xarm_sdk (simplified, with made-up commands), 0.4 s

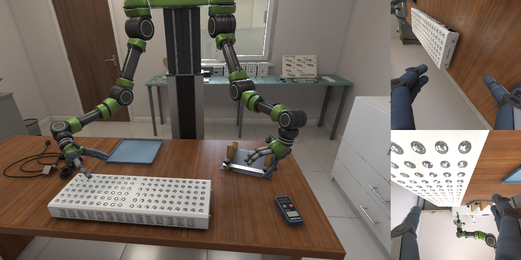R 586 -369 152, 7 79 -61, -100 4 -6, 126, tips 0 -75 145, 12 74 146, -12 74 146. L 652 322 172, 18 -72 -67, -16 65 -75, 105, tips 0 61 146, 12 -60 147, -12 -60 147. Base. Camera 1349 94 704, -89 -2 -45, -1 100 -3
right.set_servo_cartesian([585.6, -369.4, 152.2, -174.6, 51.9, -88.3])
right.set_gripper_position(850)
right.move_thumb(0.0, -75.4, 145.3)
right.move_index(11.5, 73.9, 146.4)
right.move_middle(-11.5, 73.9, 146.5)
left.set_servo_cartesian([651.5, 321.9, 172.0, -131.8, -0.2, -165.9])
left.set_gripper_position(705)
left.move_thumb(0.0, 61.5, 145.7)
left.move_index(11.5, -60.4, 146.8)
left.move_middle(-11.5, -60.0, 146.6)
base.move(0.0, 0.0, 0.0)

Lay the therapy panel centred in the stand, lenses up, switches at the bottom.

right.set_servo_cartesian([585.3, -370.2, 152.0, -174.6, 51.9, -88.3])
right.move_thumb(0.0, -74.5, 145.1)
right.move_index(11.5, 74.4, 146.3)
right.move_middle(-11.5, 73.6, 146.4)
left.set_servo_cartesian([651.5, 321.1, 172.5, -131.7, -0.2, -165.9])
left.set_gripper_position(706)
left.move_thumb(0.0, 61.7, 145.7)
left.move_index(11.5, -60.1, 146.7)
left.move_middle(-11.5, -60.4, 146.5)
base.move(26.7, -107.6, -0.1)
